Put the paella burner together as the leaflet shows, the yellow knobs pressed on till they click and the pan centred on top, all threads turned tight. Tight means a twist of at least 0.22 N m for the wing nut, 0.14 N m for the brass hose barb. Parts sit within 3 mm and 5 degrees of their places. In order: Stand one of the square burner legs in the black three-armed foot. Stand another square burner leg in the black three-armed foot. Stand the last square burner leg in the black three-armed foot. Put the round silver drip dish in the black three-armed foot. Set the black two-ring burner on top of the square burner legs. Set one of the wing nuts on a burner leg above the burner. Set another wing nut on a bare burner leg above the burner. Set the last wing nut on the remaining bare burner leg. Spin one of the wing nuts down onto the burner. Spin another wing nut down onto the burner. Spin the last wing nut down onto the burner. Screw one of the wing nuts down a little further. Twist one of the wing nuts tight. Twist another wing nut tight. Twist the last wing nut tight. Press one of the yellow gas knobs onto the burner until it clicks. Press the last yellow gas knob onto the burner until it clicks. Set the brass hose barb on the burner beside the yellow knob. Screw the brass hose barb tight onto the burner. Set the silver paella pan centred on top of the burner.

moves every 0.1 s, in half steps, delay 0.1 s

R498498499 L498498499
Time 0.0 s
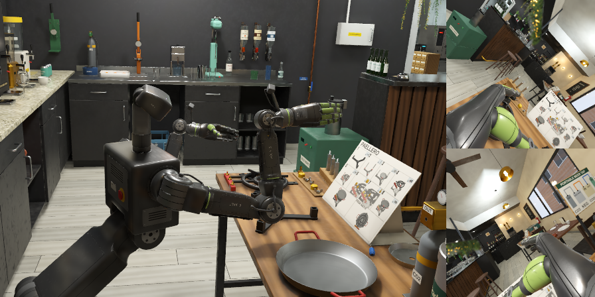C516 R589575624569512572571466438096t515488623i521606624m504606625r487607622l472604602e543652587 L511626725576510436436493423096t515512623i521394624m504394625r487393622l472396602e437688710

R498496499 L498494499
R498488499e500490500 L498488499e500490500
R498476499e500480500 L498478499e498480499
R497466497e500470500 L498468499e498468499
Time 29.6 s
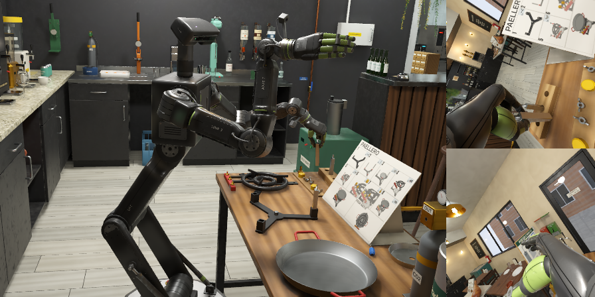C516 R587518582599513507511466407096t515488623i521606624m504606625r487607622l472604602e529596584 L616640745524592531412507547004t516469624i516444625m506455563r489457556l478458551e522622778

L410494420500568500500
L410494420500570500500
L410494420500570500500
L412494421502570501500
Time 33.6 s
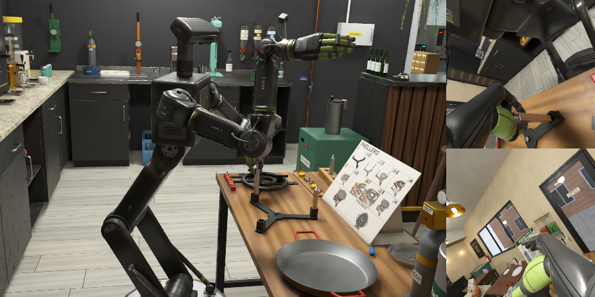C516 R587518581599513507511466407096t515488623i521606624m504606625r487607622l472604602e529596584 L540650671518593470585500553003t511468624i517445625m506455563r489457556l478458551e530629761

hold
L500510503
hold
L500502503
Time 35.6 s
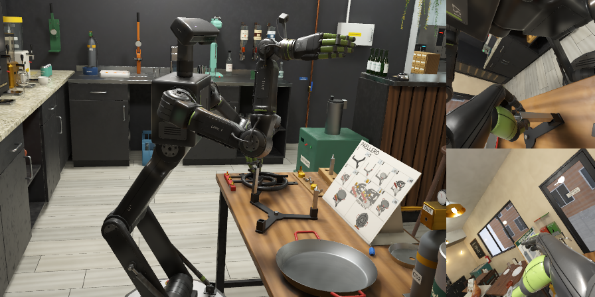C516 R588518581599513507511466407096t515488623i521606624m504606625r487607622l472604602e529596584 L539649672517594469580505559004t517468624i517444625m506455563r489457556l478458551e527629764

L498498506
hold
L496498502
L496500499
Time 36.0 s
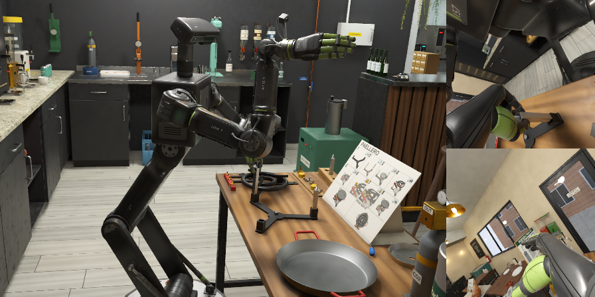C516 R588518582599513507511466407096t515488623i521606624m504606625r487607622l472604602e529596584 L539649673517594469580505559004t517469624i516444625m506455563r489457556l478458551e527629764

L497504497
L498506499
L499506502t503473489i505526487
hold
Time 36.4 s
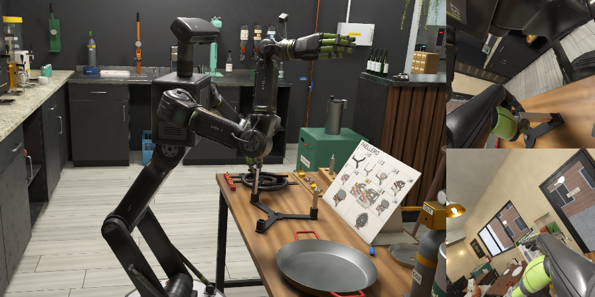C516 R588518581599513507511466407096t515488623i521606624m504606625r487607622l472604602e529596584 L539649673517593469580505559004t516468624i516444625m506455563r489457556l478458551e527629764

hold
L499498502e498506496
L499490502
L497482500
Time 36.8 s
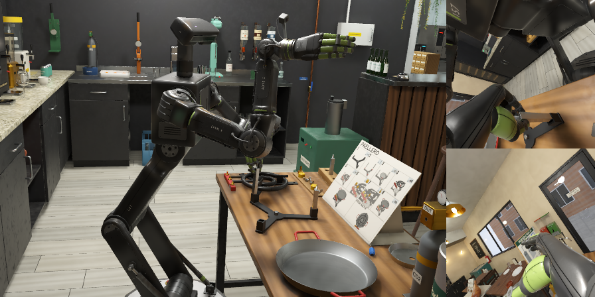C516 R588519581599513507511466407096t515488623i521606624m504606625r487607622l472604602e529596584 L539649673517594469580505559004t516468624i516444625m506455563r489457556l478458551e527630764

L497478500
hold
L499494502
hold
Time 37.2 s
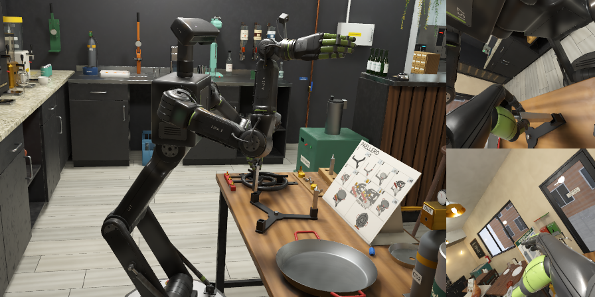C516 R588518581599513507511466407096t515488623i521606624m504606625r487607622l472604602e529596584 L539646673517594469580505559004t516468624i517444625m506455563r489457556l478458551e528629763

hold
L498502499501504498500
L498508496503508497500
L500510494504510495500t502473489i505527486
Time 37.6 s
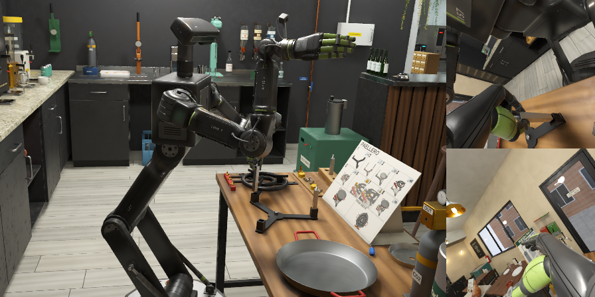C516 R588518582599513507511466407096t515488623i521606624m504606625r487607622l472604602e529596584 L539647672517594470582504557004t516468624i517444625m506455563r489457556l478458551e529629762

L500508494502510494500
L500506497
L498504499
L497502500
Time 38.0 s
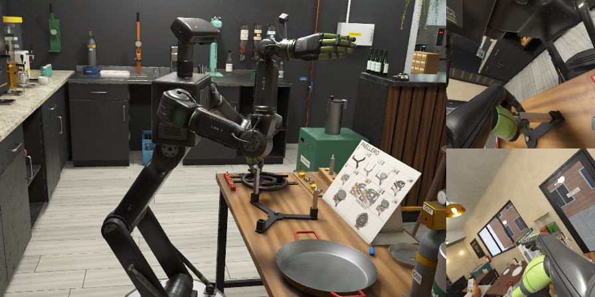C516 R588519581599513507511466407096t515488623i521606624m504606625r487607622l472604602e529596584 L540649671518594470585501553004t516468624i516444625m506455563r489457556l478458551e529629761

L498500499
L500500500
L500498503
L498498506
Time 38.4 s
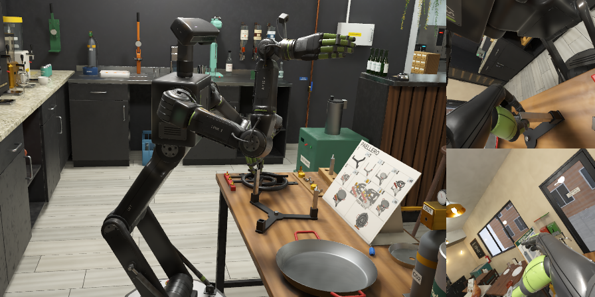C516 R588518581599513507511466407096t515488623i521606624m504606625r487607622l472604602e529596584 L540650671518594470585501553004t516468624i516444625m506455563r489457556l478458551e529630761

L496498505
L494500500
hold
L497502497
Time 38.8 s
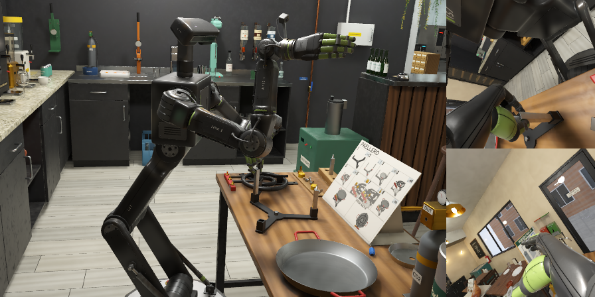C516 R588518582599513507511466407096t515488623i521606624m504606625r487607622l472604602e529596584 L540650672518594470585501553004t515468624i516444625m506455563r489457556l478458551e529630761

L500506500
hold
hold
hold
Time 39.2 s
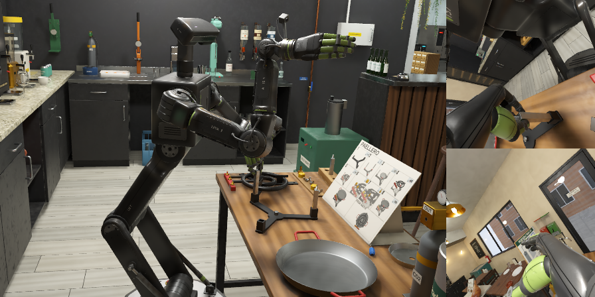C516 R588518581599513507511466407096t515488623i521606624m504606625r487607622l472604602e529596584 L540651672518594470585501553004t515468624i516444625m506455563r489457556l478458551e529630761

L497510500
L497522500
L499526502
L499524502
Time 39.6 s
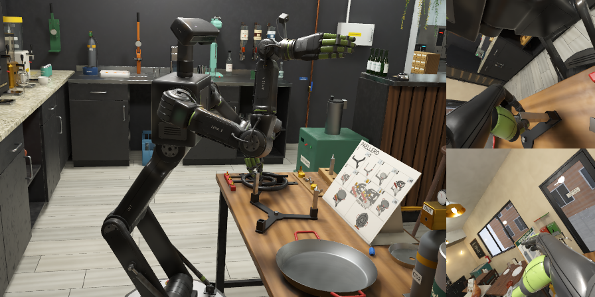C516 R588518581599513507511466407096t515488623i521606624m504606625r487607622l472604602e529596584 L540654671518594470585501553004t515468624i516444625m506455563r489457556l478458551e528631761

L499520502
L497514500
L497506500
hold
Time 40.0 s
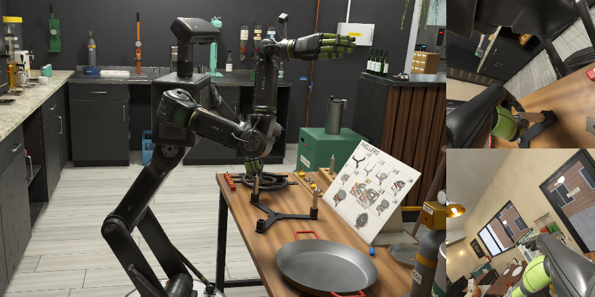C516 R588518582599513507511466407096t515488623i521606624m504606625r487607622l472604602e529596584 L540658672518594470584501553004t515468624i516444625m506455563r489457556l478458551e526632762

hold
L500502500t502479493i504520491
Lt500493498i501507497
Lt500501500i500499500
Lt500503500i500497500
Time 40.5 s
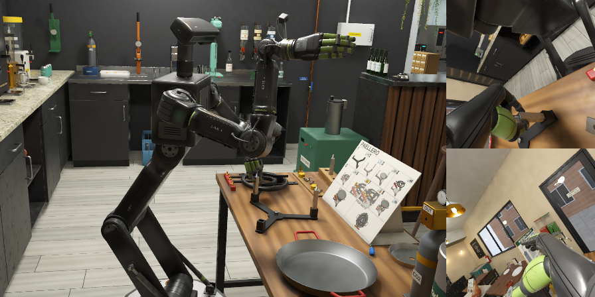C516 R588518582599513507511466407096t515488623i521606624m504606625r487607622l472604602e529596584 L540658672518594470584501553005t515469624i516443625m506455563r489457556l478458551e526632762

Lt500505500i499496500
Lt500509500i499488500m500501505r500500503l500501504
Lt500506500m500501504r500501504l500501503
Lt501502500i500493500m500501509r501502507l501502506
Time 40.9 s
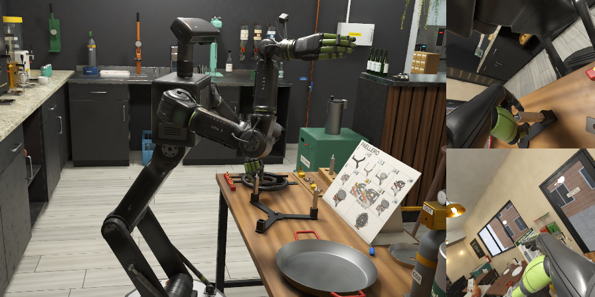C516 R588518581599513507511466407096t515488623i521606624m504606625r487607622l472604602e529596584 L540658671518594470585501553018t514477624i515432625m506456565r490458559l478459554e526632762

L499496502t501499500i500499500m500500509r500501504l501501503
L496480505r500499503l500500503
L495460506m500499507r500500502l500500502
L493440508t500499500m500499504r500500502
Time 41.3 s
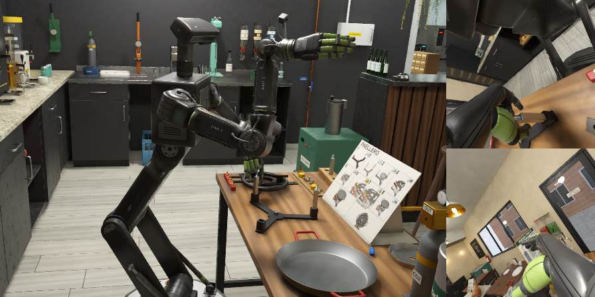C516 R588518582599513507511466407096t515488623i521606624m504606625r487607622l472604602e529596584 L539656672518594470584501553018t515476624i515430625m506457574r490458563l478460557e526632762

L491430511m500500501
L491434511m500500499r500501501l501500501
L495450509r500501501
L496472505
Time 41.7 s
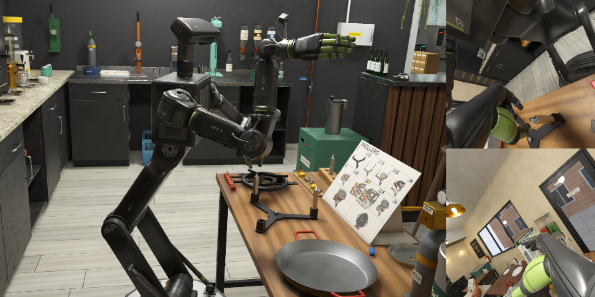C516 R588518581599513507511466407096t515488623i521606624m504606625r487607622l472604602e529596584 L538642674518594470585501553017t515476624i515431625m506456575r490459565l479461559e530627763

L497490503r500500501
hold
hold
L515498513498488499500t500501500i500499500
L536500529498472499500
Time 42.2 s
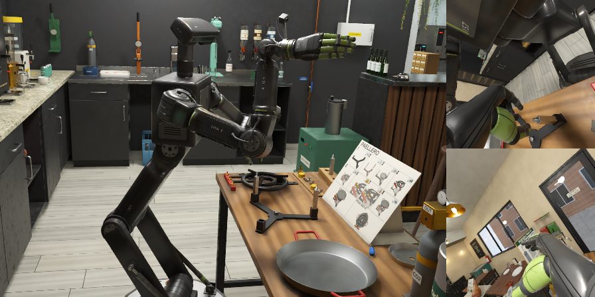C516 R588518581599513507511466407096t515488623i521606624m504606625r487607622l472604602e529596584 L538640675518594470585501553017t515476624i515431625m507456575r490460566l479461559e532626763

L554502544497456497500
L569504554495444496500
L577502558495438496500
L580502561495436496500
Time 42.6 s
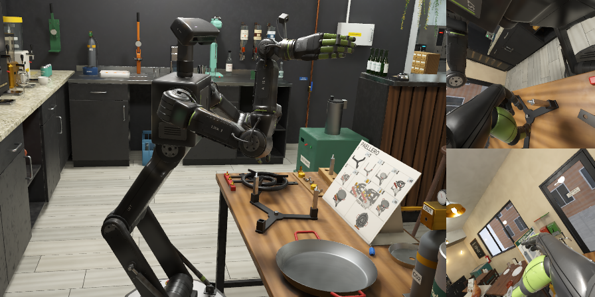C516 R588518582599513507511466407096t515488623i521606624m504606625r487607622l472604602e529596584 L552641685529593476560502580018t515477624i515430625m507456575r490460566l479461559e523623776

L581502559495436496500
L582504561497436497500
L582502561497436497500e475498520
L582502558497436497500
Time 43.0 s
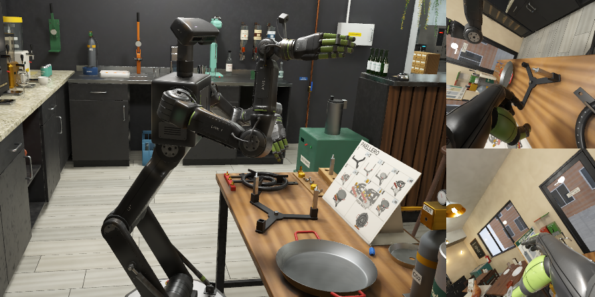C516 R588518582599513507511466407096t515488623i521606624m504606625r487607622l472604602e529596584 L568642696538592488523504597018t515477624i515430625m507456575r490460566l479461559e517621783

L584502559497436497500
L584502559498436499500
L584502559497436500500
L585502558497436500500
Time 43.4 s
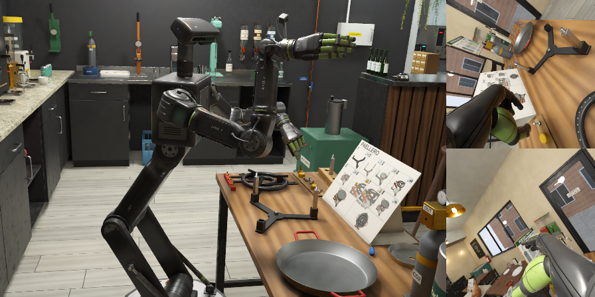C516 R588518582599513507511466407096t515488623i521606624m504606625r487607622l472604602e529596584 L589643712540592507470506595018t515477624i515430625m507456575r490460566l479461559e515622783

L587502559498434499500
L585502558500434500500
L585500558499436502500
L588500557500436503500
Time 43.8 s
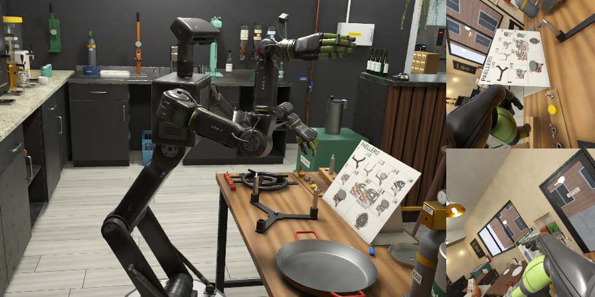C516 R588518582599513507511466407096t515488623i521606624m504606625r487607622l472604602e529596584 L605643724534592520434507575018t515477624i515430625m507456575r490460566l479461559e519624778

L586502556500436503500
L586502556499434504500
L584502556500436503500
L581500554502442504500
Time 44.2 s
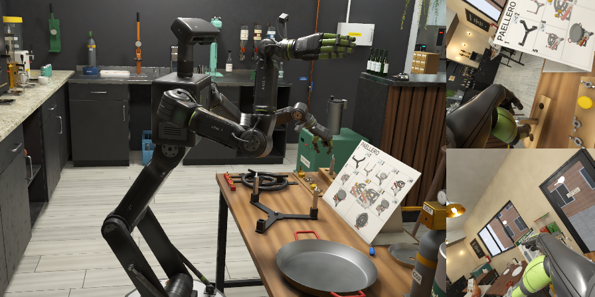C516 R588518582599513507511466407096t515488623i521606624m504606625r487607622l472604602e529596584 L626644739515593532405505530018t515477624i515430625m507456575r490460566l479461559e534623764

L564500542500452503500
L543498529502466501500
L522498514503482500500
hold
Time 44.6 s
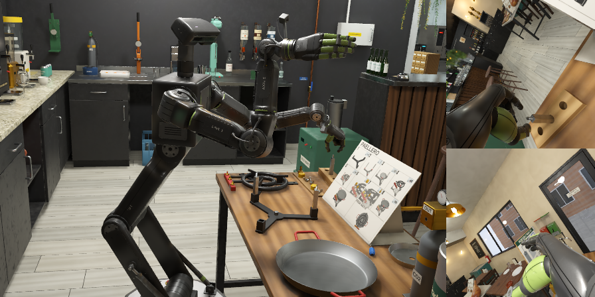C516 R588519582599513507511466407096t515488623i521606624m504606625r487607622l472604602e529596584 L638645748503594535400503501018t515477624i515430625m507456575r490460566l479461559e542618756

hold
L497496497500500500500
hold
hold
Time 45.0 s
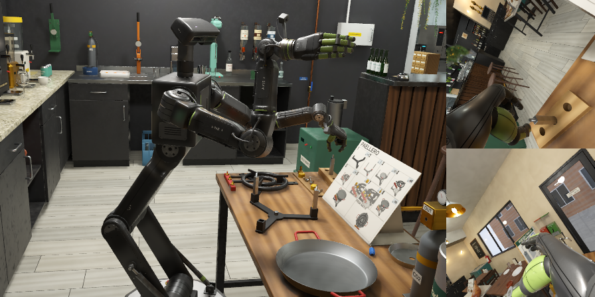C516 R587518582599513507511466407096t515488623i521606624m504606625r487607622l472604602e529596584 L639645748502593536400503498018t515477624i515430625m507456575r490460566l479461559e543617754

L496514502500488500500
L495534506500476500500
L495548509500480500500
L498550509501490498500
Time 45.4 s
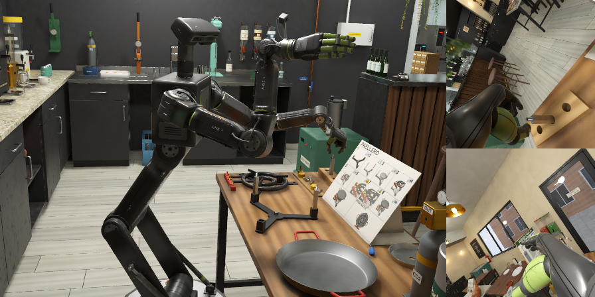C516 R588518582599513507511466407096t515488623i521606624m504606625r487607622l472604602e529596584 L639648749499593536401503489018t515477624i515430625m507456575r490460566l479461559e543618752

L498544509501496498500
L496534507
L497518503
hold
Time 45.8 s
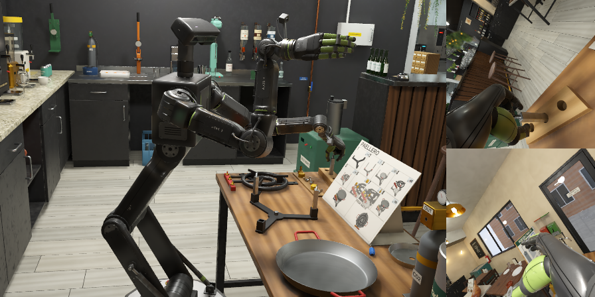C516 R588518582599513507511466407096t515488623i521606624m504606625r487607622l472604602e529596584 L639658751498593536401503485018t515477624i515430625m507456574r490460566l479461559e542620751

hold
Lt500496500i500505500
L497496500
Li500505500
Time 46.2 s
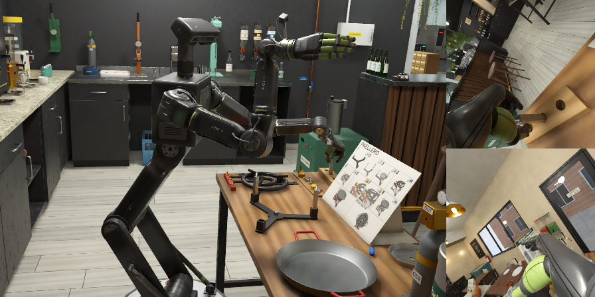C516 R588518582599513507511466407096t515488623i521606624m504606625r487607622l472604602e529596584 L639659751498593536401503485015t515475624i515432626m507456575r490460566l479461559e542621751

Lt500502500i500505500
Li500505500
Li500506500
Li501506500
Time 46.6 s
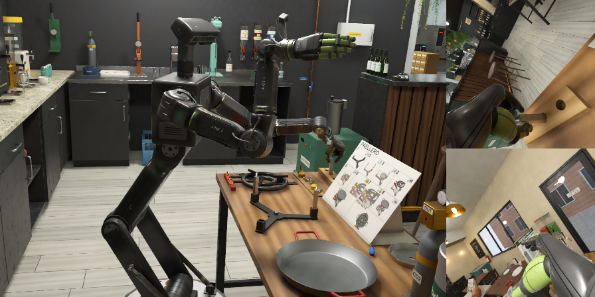C516 R588518582599513507511466407096t515488623i521606624m504606625r487607622l472604602e529596584 L639659751498593536401503485013t515476624i515439626m507456575r490460566l479461559e542621751

Li501506500
Li501506500
Li501506499
Lt500495499m500500499
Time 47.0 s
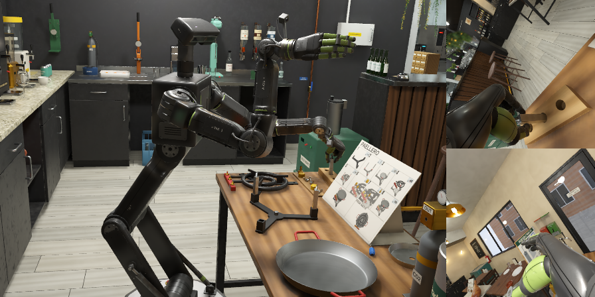C516 R588518582599513507511466407096t515488623i521606624m504606625r487607622l472604602e529596584 L639659751498593536401503485011t515476624i516445626m506456575r490460566l479461559e542621751

Lt501485497i502513495m500500497r500500498l500500498
Lt502474493i504521490r500500497
Lt502472491i505526486m500500497r500500497l501500497
Lm500500497r500500497
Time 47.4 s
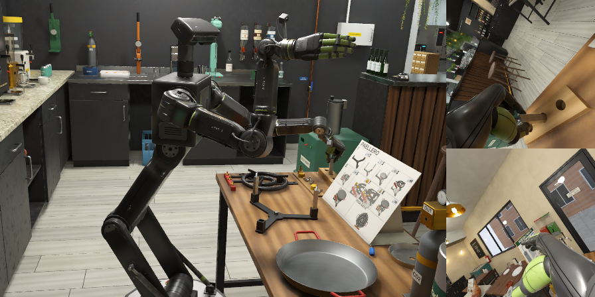C516 R588518582599513507511466407096t515488623i521606624m504606625r487607622l472604602e529596584 L639659751498593536401503485006t515473624i516448625m506456572r490460564l479460558e542621751

Lt503472490i506528485m500500497r500500497l501500498
Lm500500497r500500497l500500498
Lm500500497r500500497l500500498
hold
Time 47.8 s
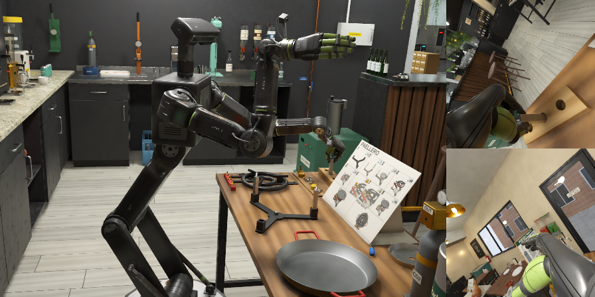C516 R588518582599513507511466407096t515488623i521606624m504606625r487607622l472604602e529596584 L639659751498593536401503485005t515473624i517448625m507456569r490460561l479460555e542621751

L497494500m500500497r500499497l500499498
L497480500
L498464499m500500497l500499498
L498454499
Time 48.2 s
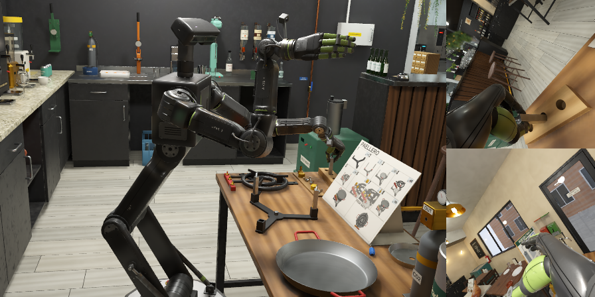C516 R588518582599513507511466407096t515488623i521606624m504606625r487607622l472604602e529596584 L639657751498593536401503485005t515473624i517448625m507456565r490459557l479459552e542620751

L496450499m500499498r500499499l500499499
L492440493500502500500
L486436483500508500500
L465450452500522497500r499499499
